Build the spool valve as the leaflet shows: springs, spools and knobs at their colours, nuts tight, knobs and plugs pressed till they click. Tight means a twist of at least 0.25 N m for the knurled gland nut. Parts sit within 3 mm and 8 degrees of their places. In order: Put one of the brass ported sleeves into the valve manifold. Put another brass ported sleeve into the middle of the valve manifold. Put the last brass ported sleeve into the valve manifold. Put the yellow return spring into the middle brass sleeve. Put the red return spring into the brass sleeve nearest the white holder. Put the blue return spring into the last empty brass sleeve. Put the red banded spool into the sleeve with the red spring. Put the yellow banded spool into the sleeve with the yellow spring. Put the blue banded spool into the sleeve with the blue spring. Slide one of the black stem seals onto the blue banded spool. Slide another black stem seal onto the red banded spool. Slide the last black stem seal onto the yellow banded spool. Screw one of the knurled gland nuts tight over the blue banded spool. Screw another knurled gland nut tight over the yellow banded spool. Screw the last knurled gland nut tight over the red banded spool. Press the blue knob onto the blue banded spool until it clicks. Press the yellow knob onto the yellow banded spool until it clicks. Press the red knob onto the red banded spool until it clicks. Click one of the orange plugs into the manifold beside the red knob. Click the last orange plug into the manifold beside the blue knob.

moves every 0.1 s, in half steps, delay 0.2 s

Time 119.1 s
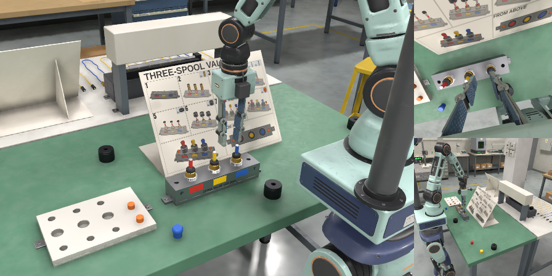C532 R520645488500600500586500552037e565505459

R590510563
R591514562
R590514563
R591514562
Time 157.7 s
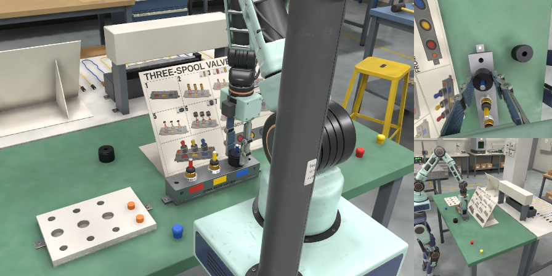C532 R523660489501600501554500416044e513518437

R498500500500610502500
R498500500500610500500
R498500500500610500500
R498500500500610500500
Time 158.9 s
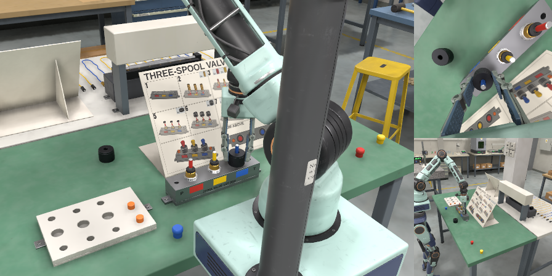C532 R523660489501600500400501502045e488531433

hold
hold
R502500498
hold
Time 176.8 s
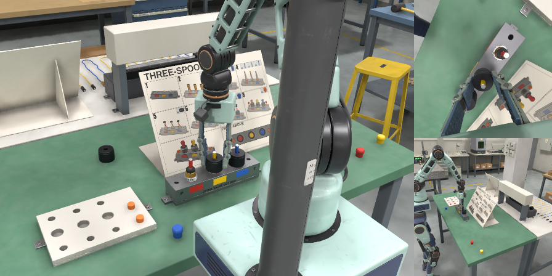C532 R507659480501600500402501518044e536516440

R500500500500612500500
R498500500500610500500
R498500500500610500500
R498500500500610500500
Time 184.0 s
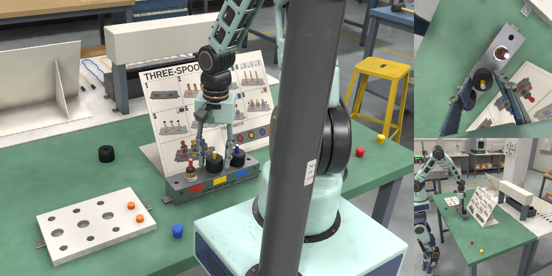C532 R507659480501600500401501516055e536516440

R500500500500500500460
R500500500500500500490
R500500500500500500490
R500502500500526500490
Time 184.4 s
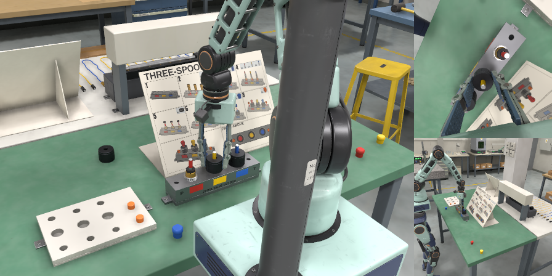C532 R507659480501600500401501516044e535516440

R500502500500570502500
R500502500500600502500
R500500500500608502500
R500500500500610500500
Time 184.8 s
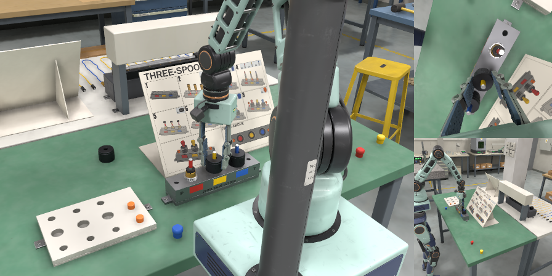C532 R507659480501600499408501540044e534516440

R498500500500612500500
R498500500500612500500e460498487
R498500500500612500500
R498500500500610500500
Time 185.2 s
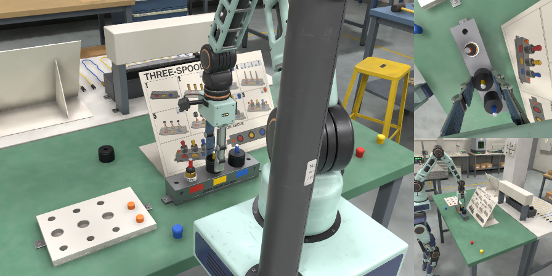C532 R507659480500600499467501594044e527515438

R498500500500610500500
R498500500500610502500
R498500500500610502500
R498500500500610502500
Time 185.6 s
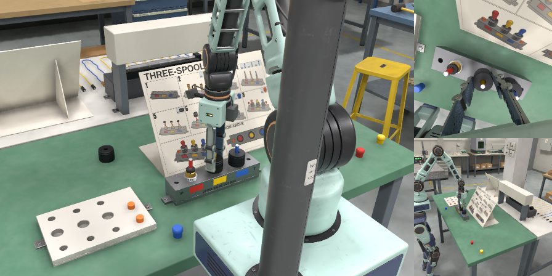C532 R507659480500600499548501587044e520515435

R498500500500610502500
R498500502500612502500
R498500502500610502500
R498500502500610502500
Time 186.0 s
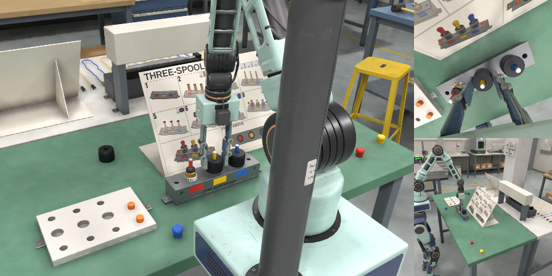C532 R507659480499600500598501522044e513515432

R498500502500610502500e462510487
R498500502500610502500
R498500502502608502500
R498500502502610502500
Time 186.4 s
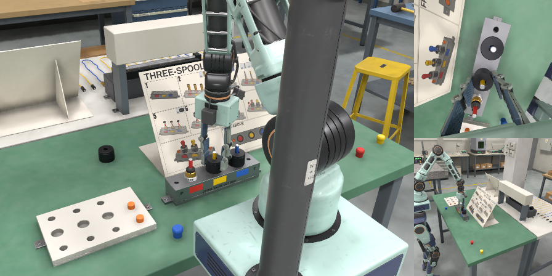C532 R507659480500600500575500434044e502517429

R498500502502612502500
R498500502500612502500e453520483
R498500502500610500500
R498500502500610500500
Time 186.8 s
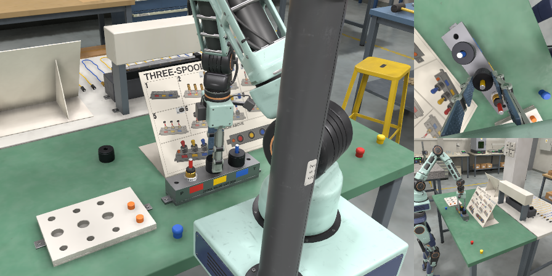C532 R507659480500600501512501401044e496520426

R498500500500610500500
R498500500500612500500
R498500500500612500500
R498500500500610500500
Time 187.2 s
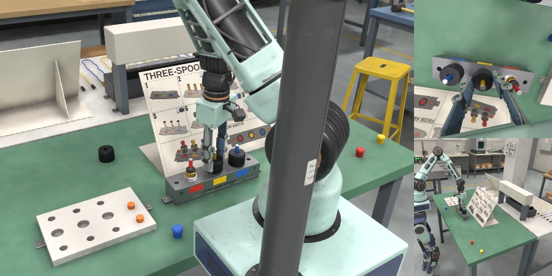C532 R507659480501600501435501424044e486525423

R498500500500610502500
R498500500500584502500
R498500500500542502500
hold
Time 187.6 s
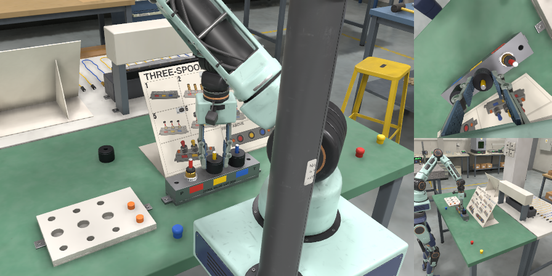C532 R507659480501600500400501497044e478531420

hold
R498500500500500500511
hold
hold
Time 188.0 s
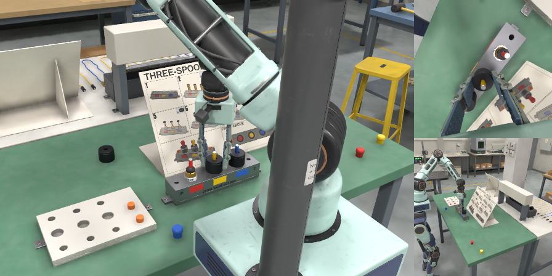C532 R507659480501600500401501516044e476533419

hold
R502502498498492502500
R502502500498452500500e513490507
R502500500500410500500
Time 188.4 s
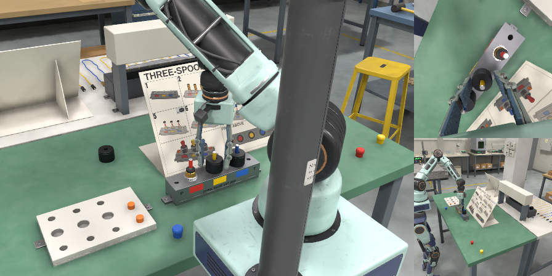C532 R507659480501600500401501517055e476533419

R500498500502392500500
R500498500502392500500
R500500500500388498500e534474512
R500500500500388498500
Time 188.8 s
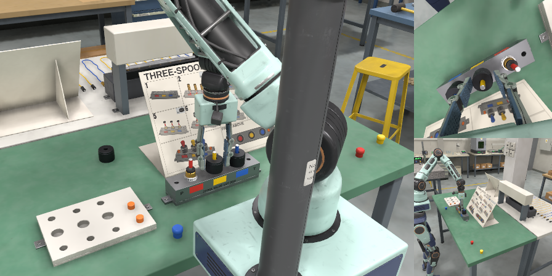C532 R507660480501600501407501463055e482528421

R500500500500390500500
R500500500500388500500
R500500500500390500500
R500500500500390500500
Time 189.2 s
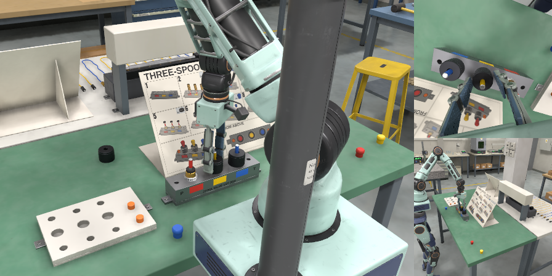C532 R507660480501600501466501406055e490522424

R500498500500390500500
R500498500500390500500
R500500500502390500500
R500500500502390500500
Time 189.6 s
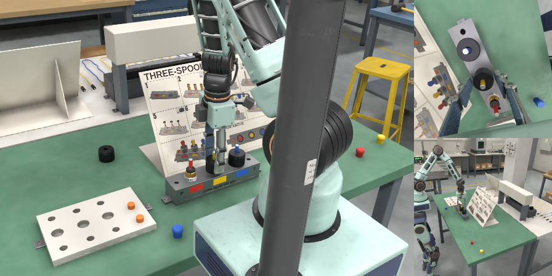C532 R507660480500600501547501412055e500518428

R502500498500390498500
R500500500500390498500
R500500500500390500500
R500500500500390500500e530498511
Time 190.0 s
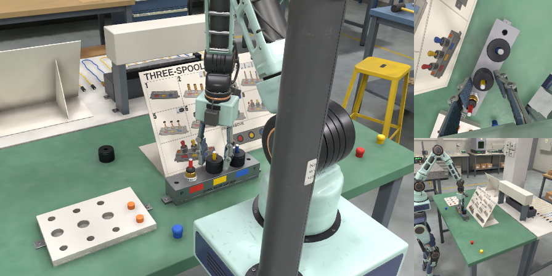C532 R507660480499600501597501477055e509516431

R500500500500390500500
R498500500500390498500
R502500500500390498500
R502500500500390500500
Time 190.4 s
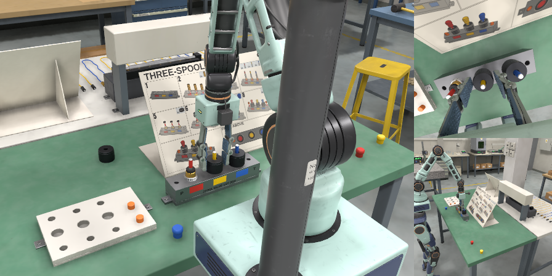C532 R507660480499600499583501556055e516515434

R500500500500390500500
R500500500500390500500
R500500500500390498500
R500500500500390498500
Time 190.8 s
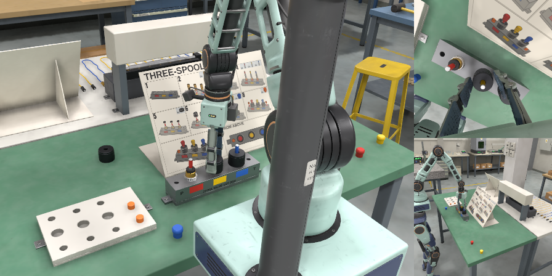C532 R507660480500600499514501599055e523515436

R500500498500390500500
R500500500500390500500
R500500500500390500500
R500500500500398500500
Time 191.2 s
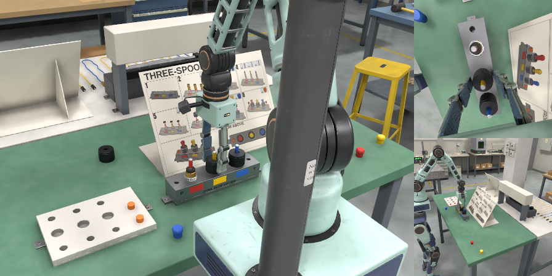C532 R507660480501600499435501576055e530515439

R500502498500438500500e511502505
R500502500500476500500
hold
R500500500500502500460
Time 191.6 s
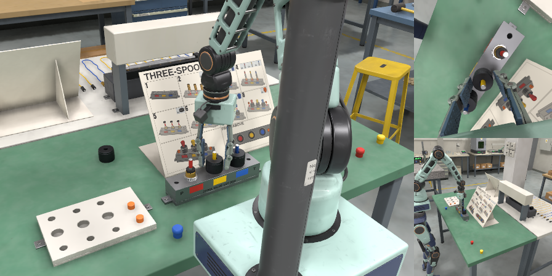C532 R507660480501600500402501518055e535516441

R500500500500502500460
R500498500500500500460
R500500500500500500460
R500500500500500500490
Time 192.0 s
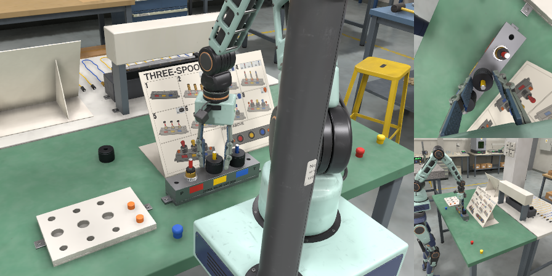C532 R507660480501600500401501516046e535516441

R500500500500500500490
R500500500500508500490
R500500500500548500500
R500500500500588500500
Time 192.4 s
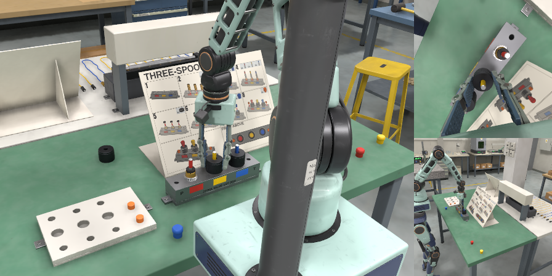C532 R507660480501600500401501516044e535516441

R500500500500606502500
R498500500500610502500
R498498500500610500500
R498498500500610500500
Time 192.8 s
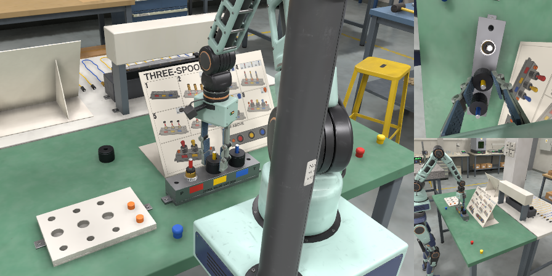C532 R507660480501600499424501566044e530515439

R498498500500612500500
R498498500500612500500
R498498500500610500500
R498498500500610502500
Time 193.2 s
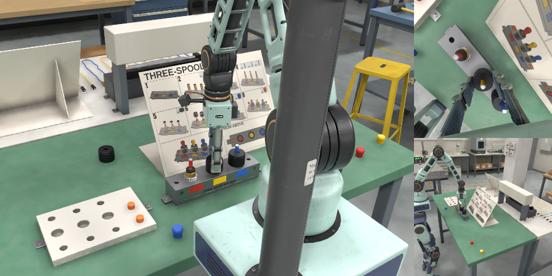C532 R507660480500600499498501600044e524515437

R498498500500610502500
R498498502500610502500
R498498502500608502500e460504485
R498498502500610502500
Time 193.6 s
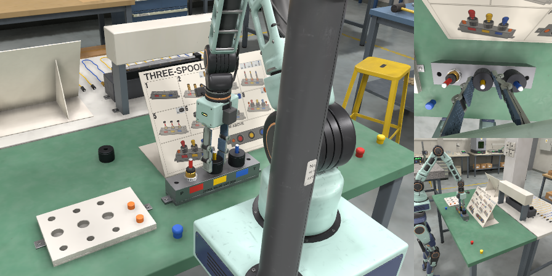C532 R507660480499600499574501568044e518515434

R498498502500610502500
R498498502500612502500
R498498502500610502500
R498498502500610502500
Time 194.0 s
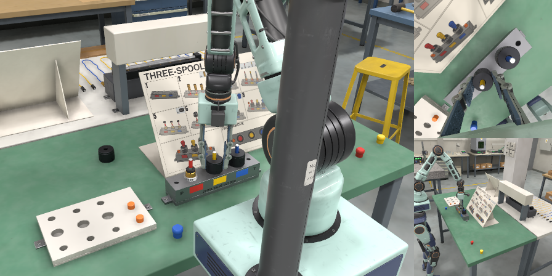C532 R507660480499600500598501481044e507516431

R498498502500610502500
R498498502500612502500
R498498502500610502500
R498498502500610500500
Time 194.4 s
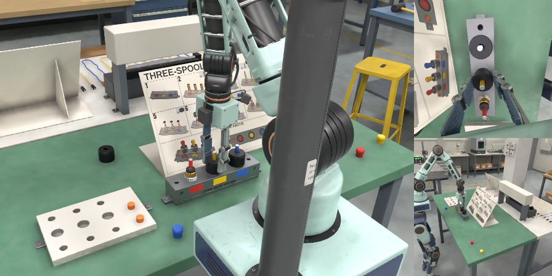C532 R507660480499600501560501420044e501518428

R498498502500610500500
R498498502500610500500
R498498500500610500500
R498498500500610502500e453530483
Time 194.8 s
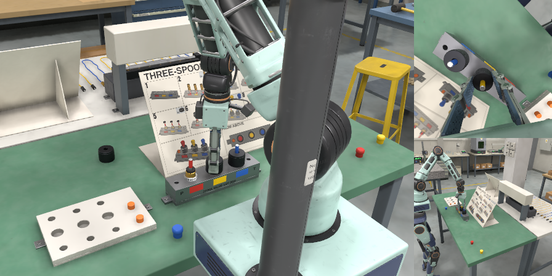C532 R507660480500600501481501402044e492522425

R498498500500610502500
R498498500498610500500
R498500500498610500500
R498500500500602500500
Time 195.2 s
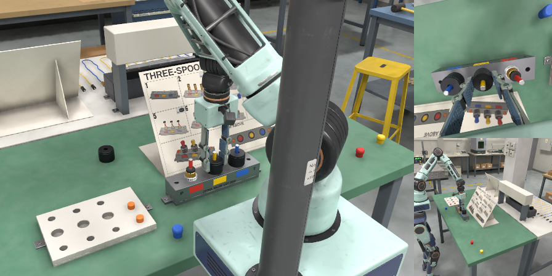C532 R507660480501600501414501449044e482528422

R498498500500564500500
R498498500500526500500
hold
hold
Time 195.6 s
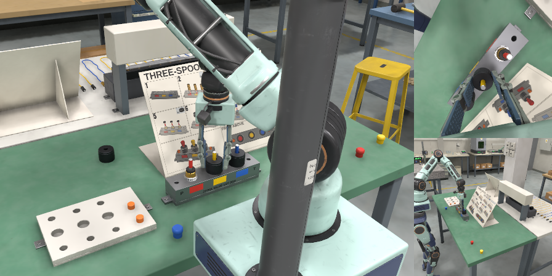C532 R507660480501600500401501513045e476533420

R498500498498518502500
R498500498498530502500
R498500498500524500500
hold
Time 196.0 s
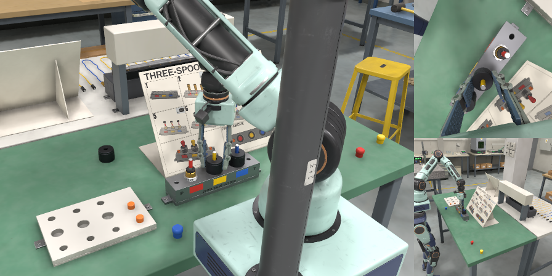C532 R507660480501600500402501519045e475534420

hold
R498500498498502502510
hold
hold
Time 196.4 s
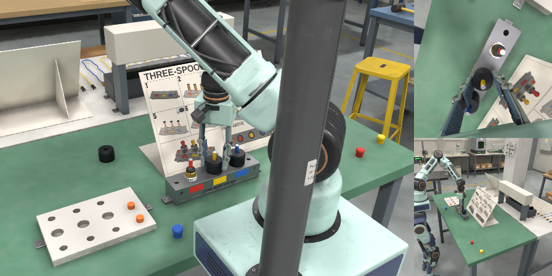C532 R507660480502600501404501529045e474535419

hold
hold
hold
R500482500500498500500
R496464501500492500500
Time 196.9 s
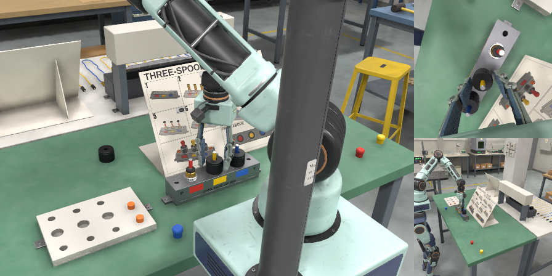C532 R507660480501600500405501530056e474535419

R481448502500476500500
R466444505500454500500
R449452507500430500500
R436466510500414498508e512478476
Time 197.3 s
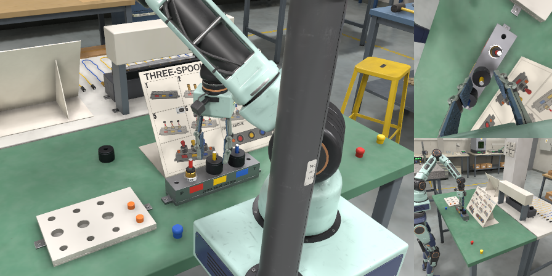C532 R505653480501600500402501522056e476530416

R430476511500406498500e510484484
R428482511500404500500e512486492
R428482511500402502500
R430482511500404500500
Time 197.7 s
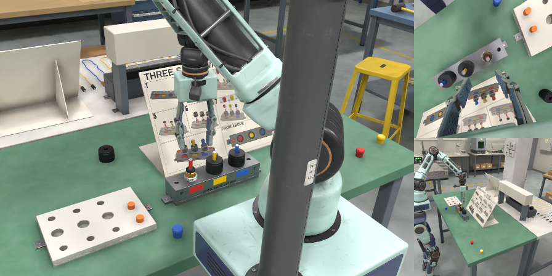C532 R492645482502600501407502463064e479525410

R430482511500406500500
R428482511500404502500
R429484513500404502500
R429488513502404502500
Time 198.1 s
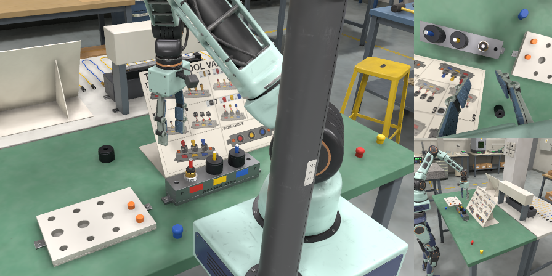C532 R477641484501600501457501410064e482523410

R429500513502404500500
R429510513500404500500
R431524515500406500500e485528531
R431534517500404502500e482534535
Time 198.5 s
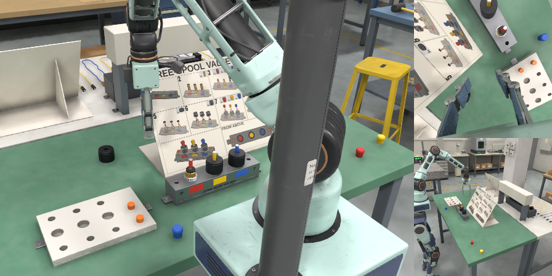C532 R461639487500600501528501404064e483523414

R431536517500404502500
R432536522502406500500
R434536528502402500500
R437536533502404502500
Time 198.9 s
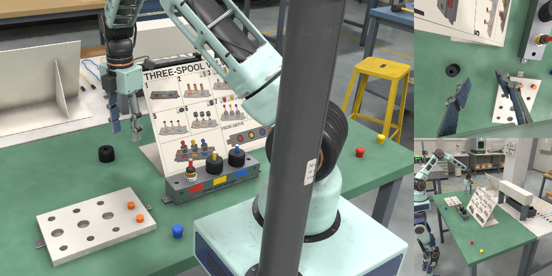C532 R446645490500600499585499447064e479531422

R447536544502404502500
R458538552502404500500
R471540557502410500500
R482540555500420502500
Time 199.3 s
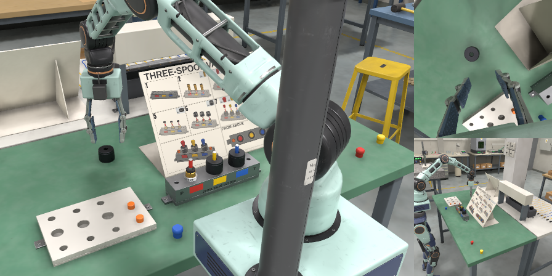C532 R433653498500600500599500517064e477543433

R491536541500446502500
R495530523502470502500
R498518508502486500500
hold
